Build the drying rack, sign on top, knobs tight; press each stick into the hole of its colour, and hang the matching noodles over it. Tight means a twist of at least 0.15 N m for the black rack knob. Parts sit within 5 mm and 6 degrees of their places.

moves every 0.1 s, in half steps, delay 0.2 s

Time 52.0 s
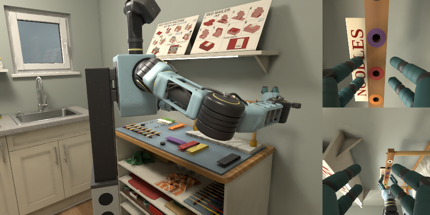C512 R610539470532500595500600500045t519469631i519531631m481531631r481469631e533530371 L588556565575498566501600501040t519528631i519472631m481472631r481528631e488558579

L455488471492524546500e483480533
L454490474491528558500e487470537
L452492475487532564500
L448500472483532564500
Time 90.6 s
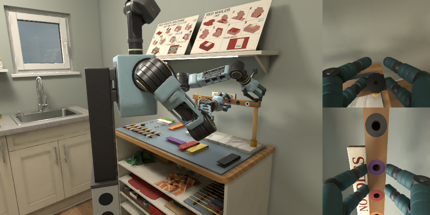C512 R594556560570499571501600501020t519482631i519519631m481519631r481482631e536559447 L628545531567565537549500413000t519510626i519497624m481480630r481520630e528526551

L499498498500552500500t500492496i500511493m500534481r500466481
L497500499501582502500t500498500i500503499m500526488r500474488
L496500500499608503500t500505502i500495503m500517494r500482493
L496500502499624503500t500511504i500486506m500507498r500492498e460504582
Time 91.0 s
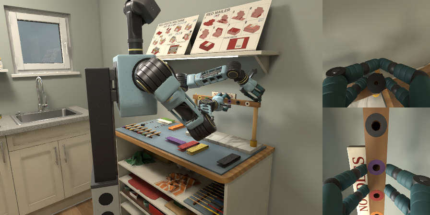C512 R594556560570499571501600501020t519482631i519519631m481519631r481482631e536559447 L628545530574565519524501403000t519509625i519498622m481480630r481520630e525529560

L498500501498628501500t500515504i500480507m500499500r500501500
L501500502497626499500t500508502i500488504m500505498r500495498
L502498499496612496500t500492497i500509496m500520492r500479492
L501494497496592496500t500477490i500530482m500535481r500464480
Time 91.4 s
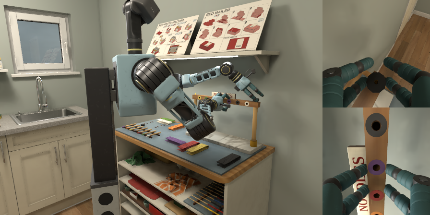C512 R594556560570499571501600500020t519482631i519519631m481519631r481482631e536559447 L627546529565567465452501412023t519522630i519483629m481479630r481522630e521528570

L498494496496546497500t500482492i500526486m500531484r500467483
L496496497499488498500t500500501i500502499m500516494r500483493
L496496500500438500500t500517506i500478508m500497501r500501500
L494498501502400499500t500521506i500471509m500490502r500509501
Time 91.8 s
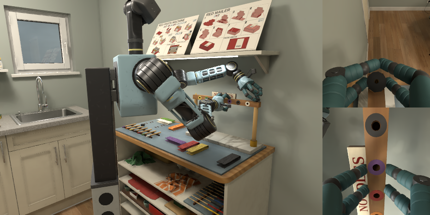C512 R594556560570499571501600501020t519482631i519519631m481519631r481482631e536559447 L628545528551565444426500433000t519510625i519498622m481481629r481520630e524524565

L495498498500378500500t500517504i500475507m500489501r500509501
L497500495499364498500m500490501r500509501
L502498495498362496500m500496500r500504500
L503496496500374496500r500501500e549478396
